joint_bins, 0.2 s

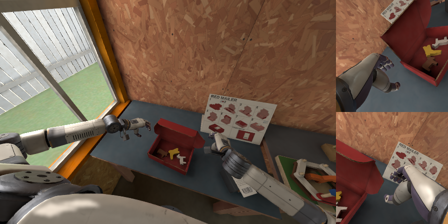R joints 28 46 -62 125 -2 -64 82, 491 -114 181, 28 25 -93, 96 -5 28, 52, tips 15 13 124, 21 80 125, 4 80 125, -13 81 122, -28 83 109. L joints 20 72 -50 111 66 -23 -1, 473 283 144, 12 -14 -98, -80 57 -18, 52, tips 16 -14 124, 21 -81 126, 4 -80 125, -13 -80 122, -27 -83 109. Torso joints 836. Camera 126 23 749, 67 20 -72, 28 -96 0

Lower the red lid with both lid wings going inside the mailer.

131 133 123 122 116 150 114 138 128 128 128 128 128 128 128 128 128 128 128 128 128 128 128 144 112 129 105 183 128 75 140 128 128 128 128 128 128 128 128 128 128 128 128 128 128 128 128
